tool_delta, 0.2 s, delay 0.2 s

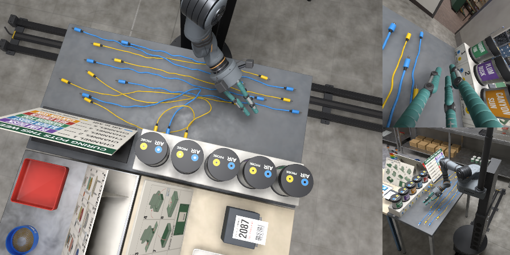R 253 961 268, 63 50 -60, 36 -87 -34, 26. Base. Camera 1058, 3 98 20, 100 -3 0

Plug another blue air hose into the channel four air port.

R560515541500530483500
